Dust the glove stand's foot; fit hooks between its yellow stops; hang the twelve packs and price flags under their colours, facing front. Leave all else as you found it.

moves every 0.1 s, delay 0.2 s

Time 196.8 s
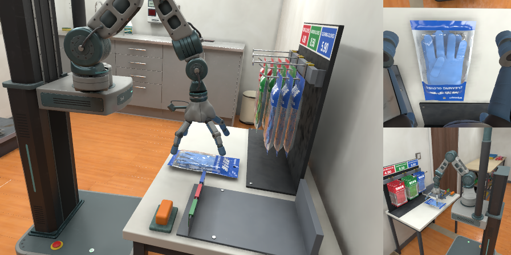C522 R514606464509600498582493556160t500388645i612500645m500612645r388500645e469481466

R500509499
hold
hold
hold
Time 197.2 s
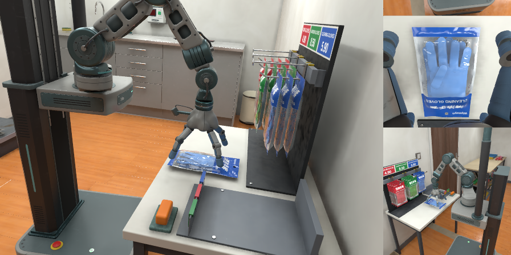C522 R514611463500600500583500556160t500388645i612500645m500612645r388500645e475485465

hold
R500509500
R501519500
R501522500500500501500
R501519500
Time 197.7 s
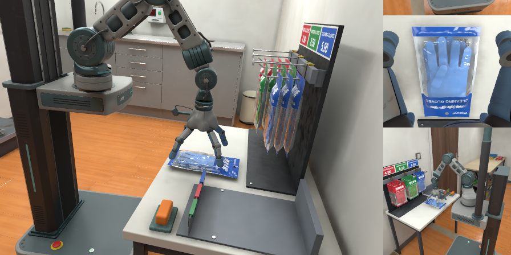C522 R514613463500600500583500555160t500388645i612500645m500612645r388500645e477487465

R499517500
R500515499
R500509499
hold
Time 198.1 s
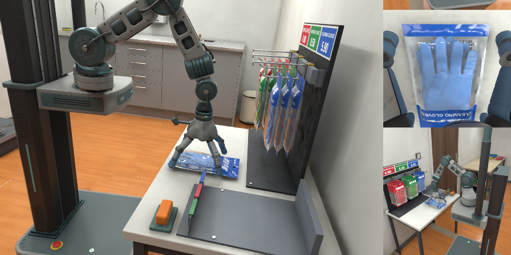C522 R514621463499600500583501556160t500388645i612500645m500612645r388500645e481492465

hold
R500498501t500506505i495500504m500494505r505500504
R500497500t500512509i489500508m500488509r511500508
R500496500t500511508i486500509m500487509r513500509
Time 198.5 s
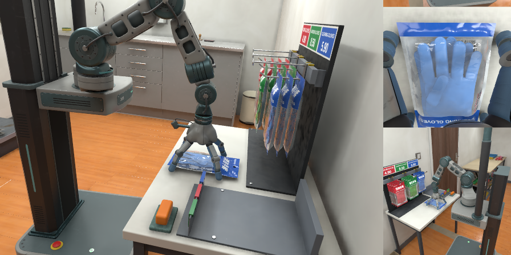C522 R514623463500600500583500556160t500389645i612500646m500612645r388500646e482493465

R500496500t500506504i493500504m500490506
Rt500504501i491500504m500491504r508500503
R500499500t500510503i482500507m500483506r516500506
R500499500t500515505i474500509m500475508r524500508
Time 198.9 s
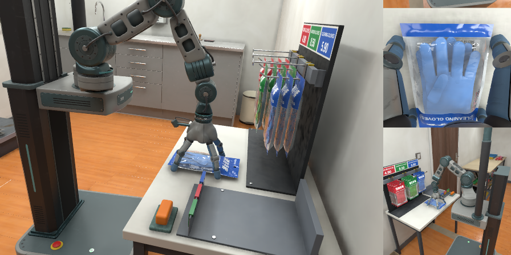C522 R514621463500600500583500556160t500397652i604500651m500603652r396500652e481492465

hold
Ri479500507r521500507
R499501500t500510504r520500506
Rt500509504
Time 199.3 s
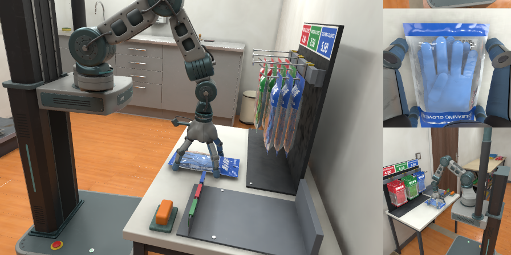C522 R514620463500600500583500555160t500404654i596500655m500595655r403500654e481491465

R499500500t500509503
R499494500i486499504r516499505e494497500
R500487500500499499500i487499504r515499505e490491500
R500482499499499496500i488499503r514499504e485485501
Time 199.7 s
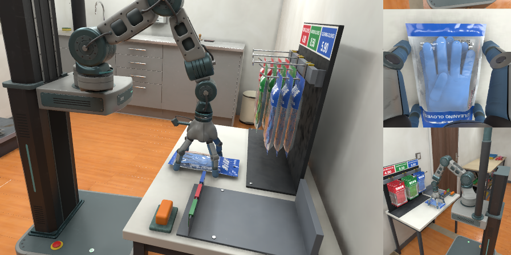C522 R514620463499600500583501555160t500408656i591500657m500591657r408500656e480491465

R500480500498500492500t500506502i488499503r513499504e478484502
R501478500497500487500i489499503r513499504e474481504
R502475499497500484500i490499503r513499504e470479503
R504475499496500482500t500506502i490499503m499488503r513499504e471480505
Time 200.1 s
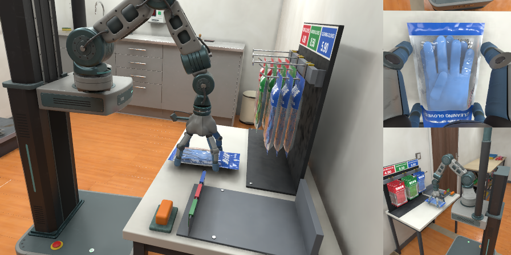C522 R514613463508600498583495556160t500409656i589500657m500590657r409500657e472484466

R505473498496500481500i490499503m499488503r513499503e472481505
R506474498496500482500t500506502i491498503m499489503r513498503e471486504
R508474497496500482500i491498502m499489503r513498503e475487504
R507475497496500481500i491498503m499489503r512498504e480491504
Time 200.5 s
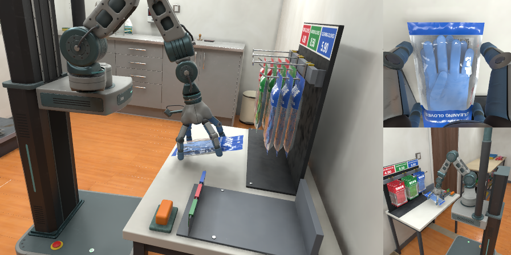C522 R517602462534594493579476557160t500409656i589500657m500589657r410500657e459476467

R509476497495500481500t500506502i491498503m499489503r512498504
R510475496495500481500i491498503m499489503r512498504
R509476496496500481500i491498502m499489503r513498503e485499505
R511477496496500481500i491498502m499489503r513498503e487505506
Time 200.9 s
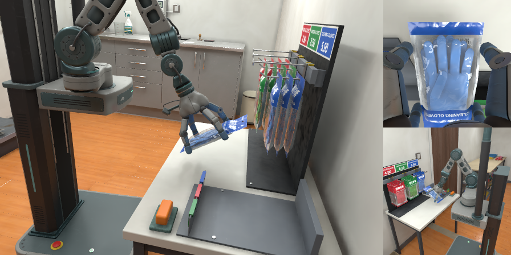C522 R521591461558581488570459559160t500410657i589500658m500589657r410500657e451473469

R510477496495500481500t500506502i491498502m499489503r512498503
R511477496495500481500i491498502m499489503r512498503
R511479497496500482500i491498502m499490503r512498503
R510480496496500483500i492498502m499490503r512498503
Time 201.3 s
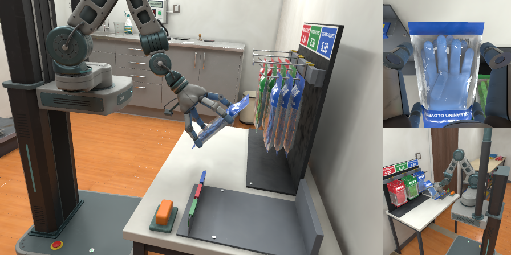C522 R526580459577561485556445561160t500410657i588500657m500589657r411500657e448475471

R509481497497500484500i492497503m499490503r512497504
R508485497497500487500t500507502i492497503m499490503r512497503
R506488498498500490500i491497503m499490503r512497503
R503493499i491497502m499490503r512497503
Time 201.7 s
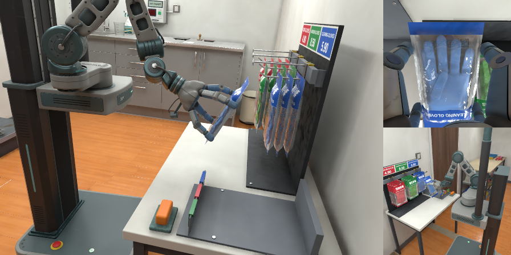C522 R530572458590541483542435564160t500410657i589500657m500589657r411500657e448480475

R501497500499500498500i491497502m499490503r512497503
Ri491497502m499490503r512497503
Ri492497502m498490503r512497503
Ri492497502m498490503r512497503
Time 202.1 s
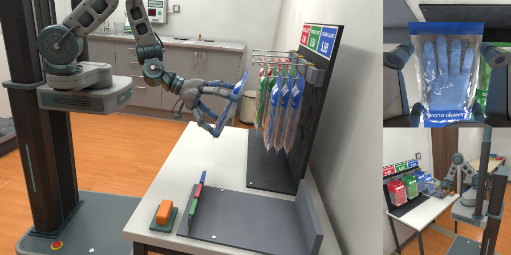C522 R532569458592535482537434565159t500411657i589500657m500589657r411500657e448482476

R504497498500501500500i492497503m498490503r512497503
R509490496500502501500i492497503m498490503r512497503
R514488496500502501500i491497503m498490503r512497503
R516491496i491497502m498490503r512497503
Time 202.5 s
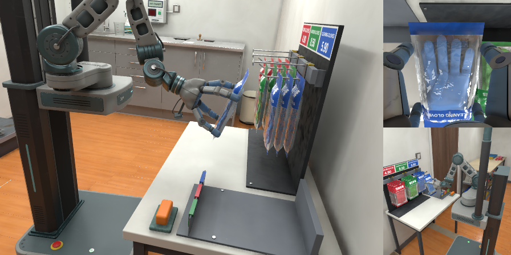C522 R533567457592535481538434565159t500411657i589500657m500589657r411500657e448480475

R516496496i492497502m498490503r512497503
R515499496i492497502m498490503r512497503
R513501497i492497502m498490503r512497503
R512503498t500507502i492497502m498490503r512497503
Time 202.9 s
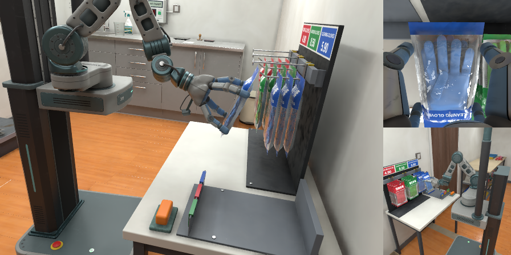C522 R540565455591535480539434564159t500411657i589500657m500589657r411500657e451479473

R512505497500500499500i492497502m498490503r511497503
R514507497500500497500i492497502m498490503r511497503
R516508496499500493500i492497502m498490503r511497503
R519507495497500488500i492497503m498490503r511497504
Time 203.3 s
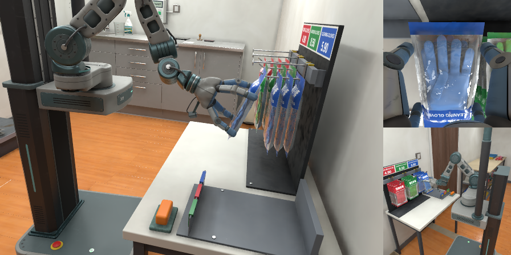C522 R545567454592534480538434564159t500411657i589500657m500589657r411500657e456482472

R521506495496500485500i492497503m498490503r511497504
R521506496496500484500i492497503m498490503r512496503
R516504497497500487500i492496503m498490503r512496503
Ri492496503m498490503r512496503
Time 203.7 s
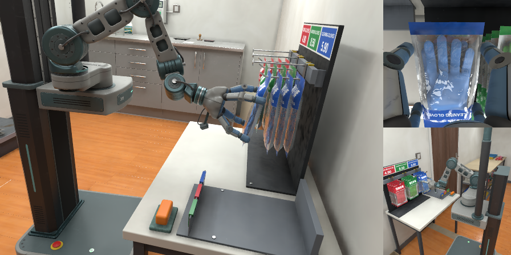C522 R554570453597515479525430567159t500411657i589500657m500589657r411500658e464498475

R501499500499500497500t500507502i492496502m498490503r511496503
R500499500500500499500i492496502m498490503r511496503
R500500500i492496502m498490503r511496503
Rt500505502i494497502m499493502r508497502
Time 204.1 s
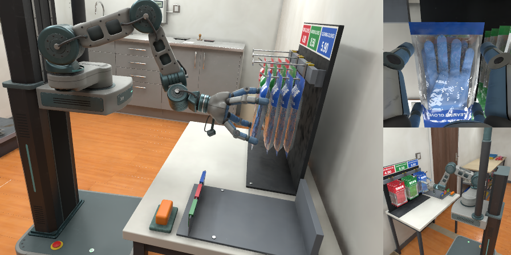C522 R556570452597508479520429568159t500412657i589500657m500589657r411500657e464504475

R499500500t500502501i498499501m500498501r503499501
R499500500t500499500i501500500m500501500r499500500
R498500500t500497500i503500500m500503500r497500500
R498500501t500495500i505500500m500504500r495500500
R496500501t500488495i511500495m500511495r489500495
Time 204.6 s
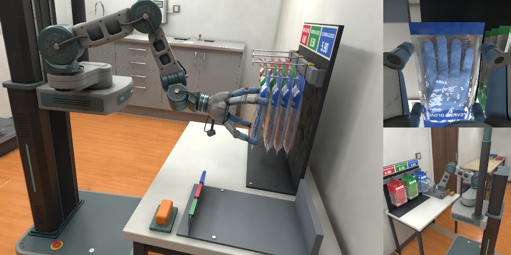C522 R556570452597508479520429568160t500410657i591500657m500591657r409500657e464504475

R494500502t500489495i511500494m500511495r489500495
R488500503t500494497i505500497m500506497r494500497
R483500504t500500501m500501500r499500500
R479500505t500502501i498500501
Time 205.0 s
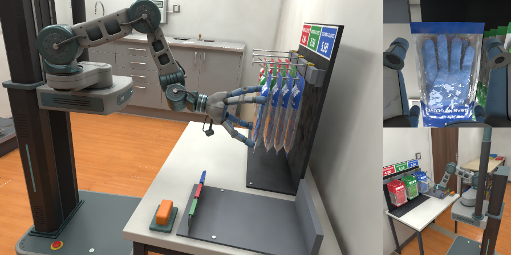C522 R554570453597508479520429568160t500398653i602500653m500602653r398500653e462504476

R479500505
R487500503m500499500r501500500
hold
hold
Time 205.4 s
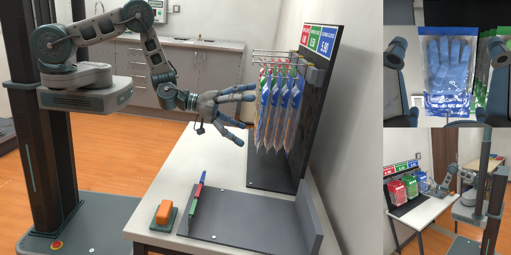C522 R545570455597508479520429568160t500399653i601500653m500601653r399500654e456504479

R500500500
hold
hold
hold
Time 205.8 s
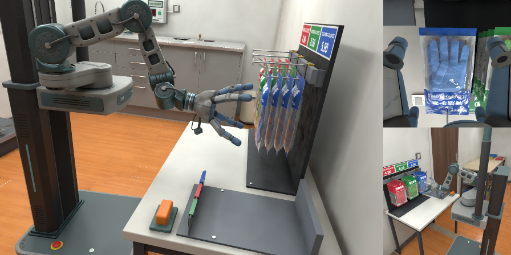C522 R545570455597508479520429568160t500399653i601500653m500600653r400500653e456504479

R497502496501500504500t500502501i498500501m500498501r502500501
R494504493502500508500t500512504i489500504m500489504r512500504
R492506489503500512500i489500504m500489504
R490508487503500515500m500491503
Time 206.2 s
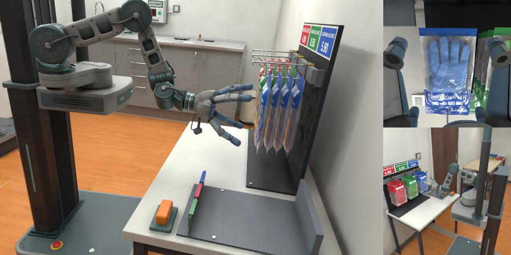C522 R544570454597512479523430567160t500401654i600500654m500600654r400500654e457500477

R489510485504500517500t500514501i487500501m500487501r514500501
R487511484504500518500t500513500i487500500m500487500r513500500
R486511485504500519500t500511500i488500500m500488500r512500500
R487510487505500519500t500511500i488500500m500488500r511500500e476471470
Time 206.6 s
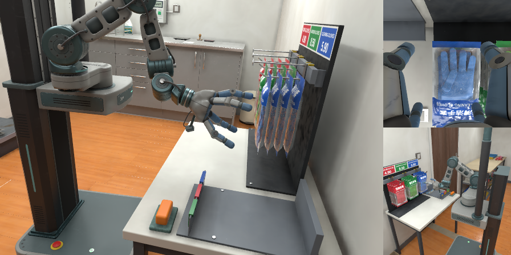C522 R540575448592533480538433564148t500418658i585500658m500585658r416500658e463484468

R487509488505499519500t500512500i487500500m500488500r512500500
R486509486505499519500t500511500i488500500m500488500r512500500
R488510485505499520500t500511500i488500500m500488500r512500500
R489511484505499520500t500512500i488500500m500488500r512500500
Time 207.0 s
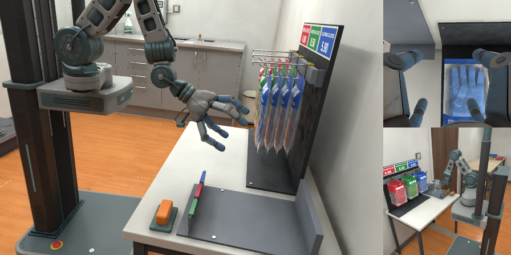C522 R534580442580557482555442561118t500433658i570500657m500570658r431500658e455475458

R487510484505499519500t500512500i488500500m500488500r512500500
R487511484505500519500t500512500i488500500m500488500r512500500
R488511484505500519500t500512500i488500500m500488500r512500500
R488511484505500519500t500512500i488500500m500488500r512500500
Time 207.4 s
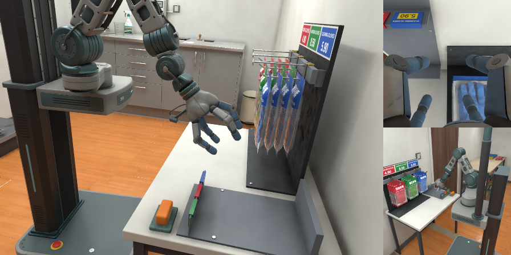C522 R529585435561578487568456558089t500447658i556500657m500556658r445500658e451473453

R487511484504500519500t500513500i488500500m500488500r512500500
R487512484504500519500t500512500i488500500m500487500r513500500
R488512484504500519500t500506500i488500500m500487500r512500500
R488512484505500519500t500504500i495500500m500494500r506500500
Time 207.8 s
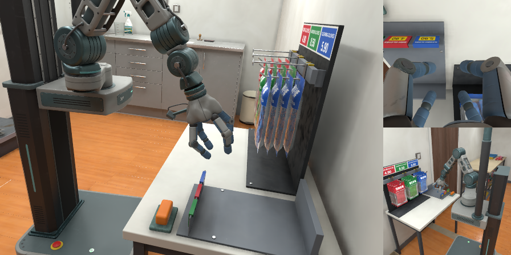C522 R523590429538592492578473556059t500463658i542500658m500541658r459500658e455475450

R489511486504500517500i495500500m500495500r505500500
R490509488503500515500t500504499i496500499m500496499r504500499
R492508491503500512500t500507498i491500497m500491497r509500497
R494506492502500510500t500500499i498500500m500499500r501500500
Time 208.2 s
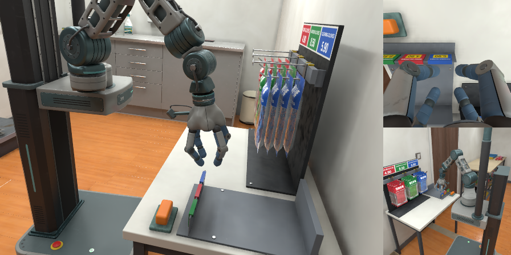C522 R518595422513599497583490556044t500469658i533500658m500532658r468500658e463480446

R496504495501500506500t500498501r498500501
R499501499
hold
hold
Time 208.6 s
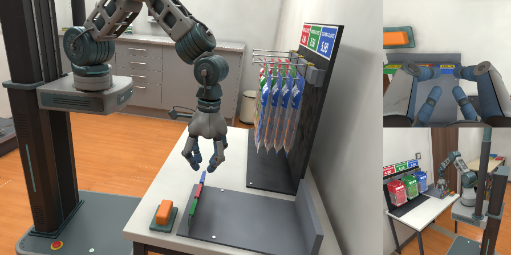C522 R515597420501600500583499556040t500470657i530500657m500529657r471500657e467483444

Rm500501500
R500506500
R500515501500500501500
R501521501
R501520500
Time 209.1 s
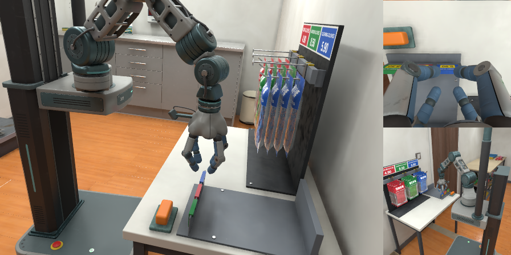C522 R515598420501600500583499556042t500470658i530500657m500530657r470500658e468485444

R500516500
R500514500
R501511500
hold
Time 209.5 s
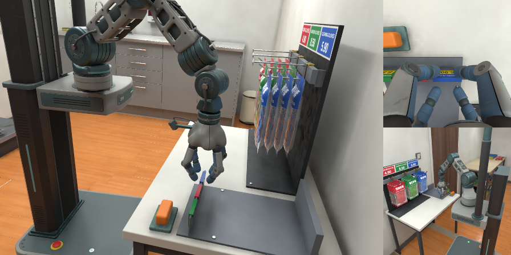C522 R515606420500600500583500556042t500470658i530500657m500531657r470500658e472489442

hold
hold
Rt500506500i495500500m500495500r505500500
hold
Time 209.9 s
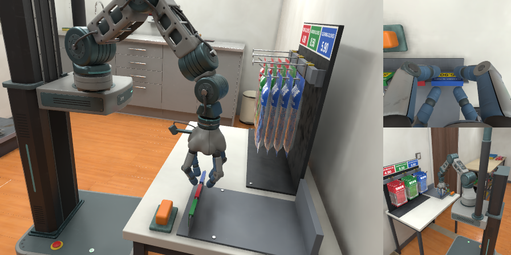C522 R516608420501600500583500556042t500470658i530500657m500531657r470500658e472490442

Rt500506500i495500500m500495500r506500500
Rt500506500i495500500m500495500r506500500
Rt500506500i495500500m500495500r506500500
Rt500506500i495500500m500495500r506500500
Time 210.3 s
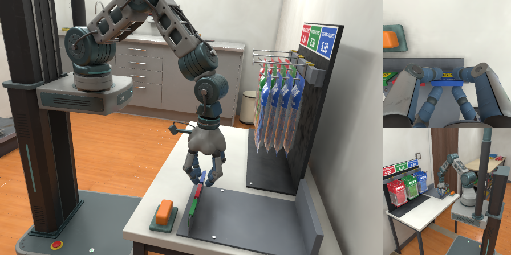C522 R516608420501600500583500556029t500477658i524500657m500525657r476500658e472490442

Rt500502499i495500500m500495500r506500500
Ri495500500m500495500r506500500
Rt500500499i495500500m500495500r503500500
Ri500500499m500495500r500500499
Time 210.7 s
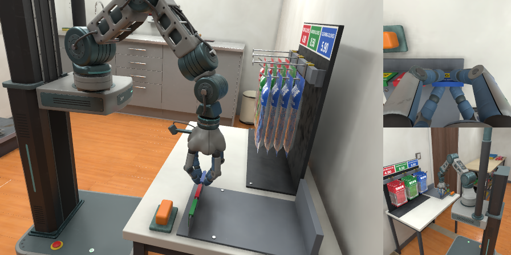C522 R515608420500600500583500556020t500480658i519500658m500519658r482500658e472490442

Rt500503499i495500498m500497498r506500497
Rt500507497i489500495m500492495r512500494
Rt500511495i484500492m500486492r517500492
R500500500i484500492r516500492
R500499500t500508496i486500493m500489494r513500493
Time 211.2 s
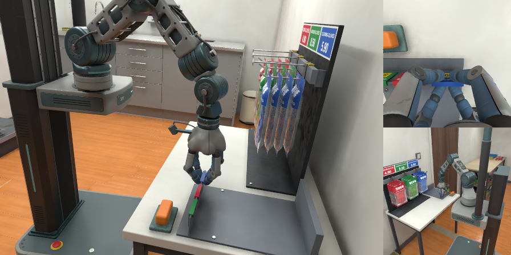C522 R516608420501600500583500556015t500482657i518500657m500516657r484500657e472490442

R500497500t500506497i489500495m500492496r510500495
R500494500
R500491500
R500487500
R500484500
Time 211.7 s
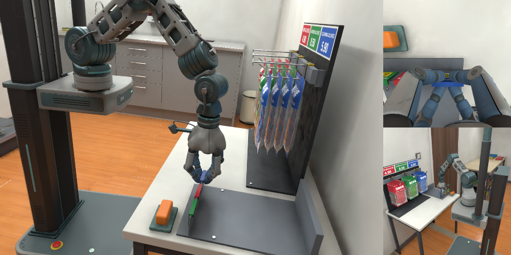C522 R516607420501600500583500556015t500482657i518500657m500516657r484500657e471488442

R500478501
R501472502
R503464506
R504457512
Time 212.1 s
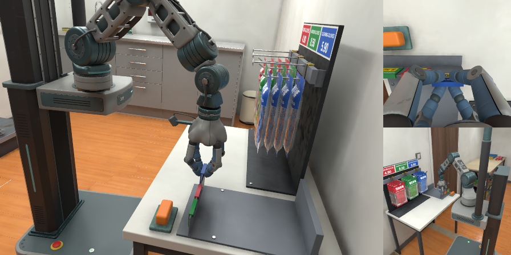C522 R516599420501600500583500556016t500482657i518500657m500516657r484500657e468483444

R506453518t500507497i487499494m500490495r512499494e484481517
R508451522t500508496i485499492m500488494r514499493e485483518
R508451524t500509496i484499492m500487494r515499493e487484518
R509451526i484499492r515499493
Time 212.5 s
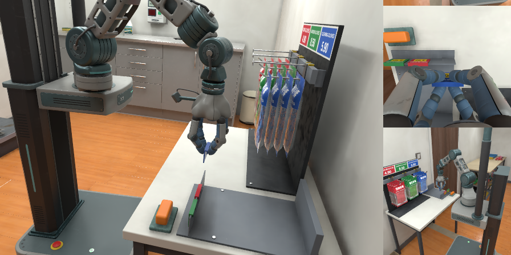C522 R517581426501600499583500556015t500482657i518500657m500516657r484500657e461475451

R509452527i484499492m500487493r515499492
R510452527i484499492r515499492
R511452526
R512452526
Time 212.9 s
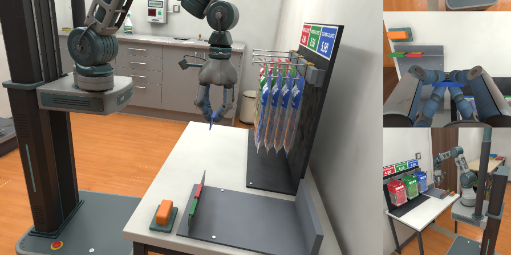C522 R521560436501600499583500556015t500482657i517500657m500516657r484500657e456469459

R514453525
R517454524
R519457523
R520462520
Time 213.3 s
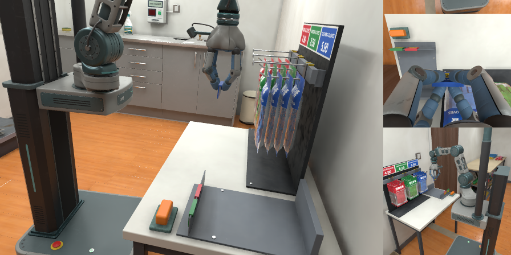C522 R526540447501600499583500556015t500482657i517500657m500516657r484500657e456467465

R520468516e520506504
R518475512i484499492r515499493e520507501
R512485507i484499492r515499493e515506500
R506494504i484499492r515499493
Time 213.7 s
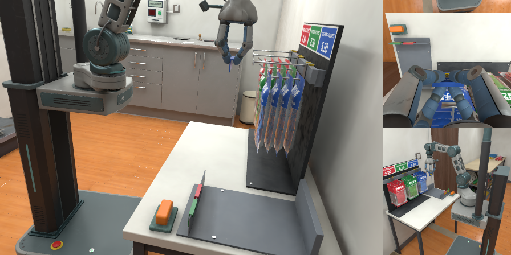C522 R533525456501600500583500556015t500482657i517500657m500516657r484500657e463468468

Rt500507497i487499494m501490495r512499494
R500500499500500500500t500506498i489499495m501492496r510499495
Rt500506497i489499494m501492496r510498495
R502500499i489498494m501492496r510498495
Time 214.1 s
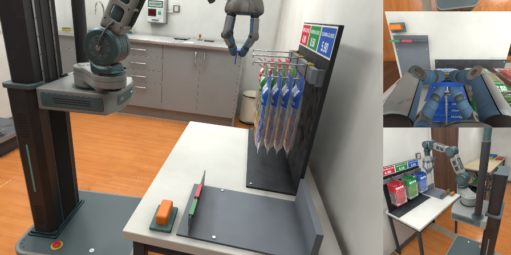C522 R535522457500600500583500556015t500482657i518500657m500516657r484500658e465469468

R511500497i489498494m501492496r510498495
R521501495i489498495m501491496r511498495
R525502495i489498495m501492496r511498495
R522502495t500507497i487498494m501490495r512498494
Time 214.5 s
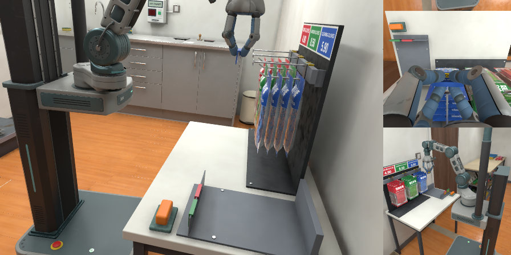C522 R538522456500600500583500556016t500482657i518500657m500516657r484500658e470471468

R515502496500500500500t500508496i485498493m501488494r514498493
R509503497t500506498i489498495m501492496r510498495
R504505499i489498495m501492496r510498495
R501506499i489498495m501492496r510498495
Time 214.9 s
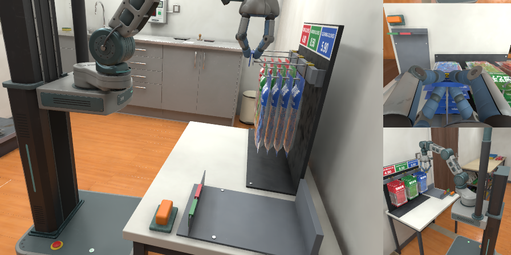C522 R546523455500600500583500556015t500482657i518500657m500516657r484500658e478475468

R500507500t500506497i488498495m501492496r511498495
R500508500i488498495m501492496r511498495
R500506500i488498494m501492496r511498495
R500505500i488498494m501492496r511498495
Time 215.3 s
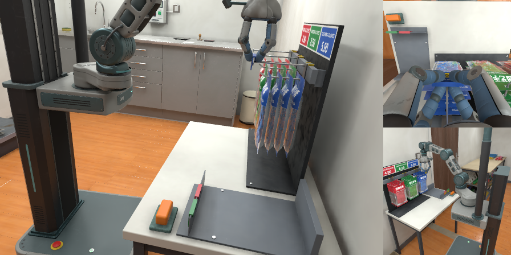C522 R547526454500600500583500556016t500482657i518500657m500516657r484500658e477475468

Ri488498494m501492496r511498495
Ri488498494m501492496r511498495
Ri488498494m501492496r511498495
Ri488498494m501492496r511498495
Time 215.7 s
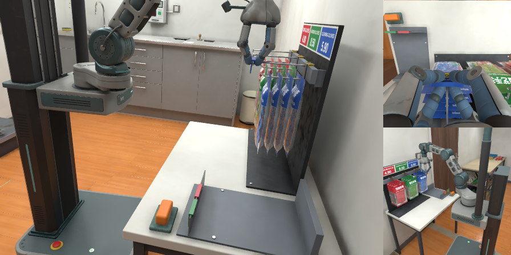C522 R547527454500600500583500556016t500482657i518500657m500517657r484500658e477475468

Ri488498494m501492496r511498494
Rt500503498i494499497m500496498r505499497
R500499500t500499500i499500500m500500501r500500501
R500498500t500498500i502500500m500502500r498500500
R500497500t500496500i504500500m500504500r496500500
R500494500t500490500i511500499m500511499r487500499
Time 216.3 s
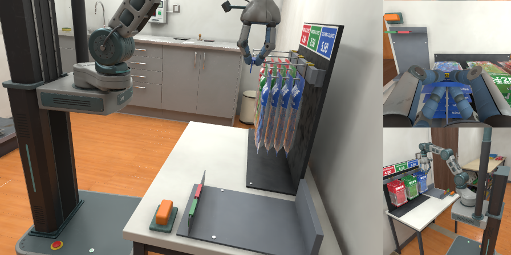C522 R547527454500600500583500556019t500480657i519500658m500518658r483500658e477475468

R500489500t500487500i513500499m500514499r484500499
R498486498t500492500i509500499m500509500r490500499
R494486494t500498500i503500500r496500500
R487490487
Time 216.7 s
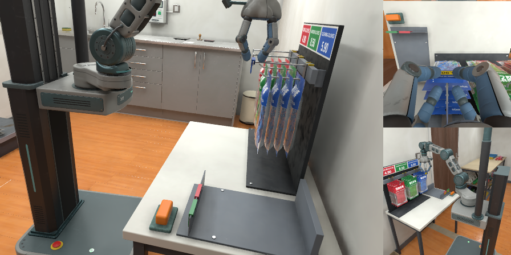C522 R547523454500600500583500556043t500468657i531500657m500530657r469500657e478475468

R479497478r501500500
R473505470
R470511465
R470518462
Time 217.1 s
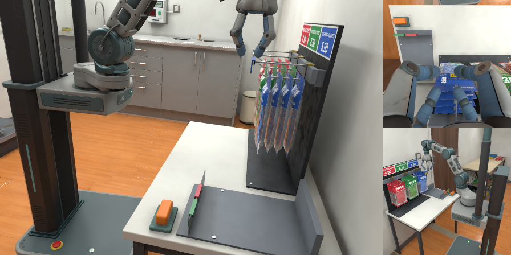C522 R539522446500600500583500556042t500469657i531500657m500531657r469500657e471472464

R472525462
R475531464
R479536466
R482539468
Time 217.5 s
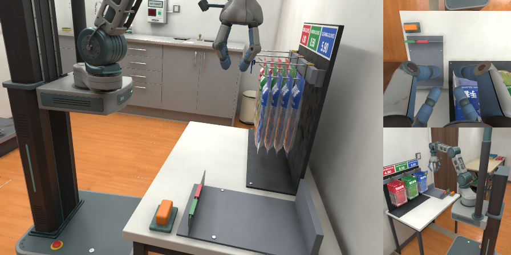C522 R528531430500600500583500556042t500469657i531500657m500531657r469500657e461471457

R485542470
R487543472499500499500e494509483
R488545473
R488545473
